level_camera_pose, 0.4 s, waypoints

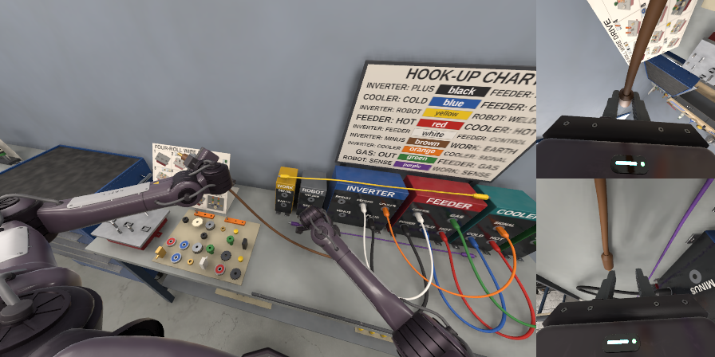R 271 660 358, 60 80 -2, 12 -6 99, 36. L -263 353 494, -64 25 73, -50 58 -64, 23. Base. Camera 1607, 0 66 75, 100 0 0
R568665340560580498512494599036 L434588373436525573450558436023 B500500500

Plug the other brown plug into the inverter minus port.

R570671331564575484525499597031 L434588373436525573450558436000
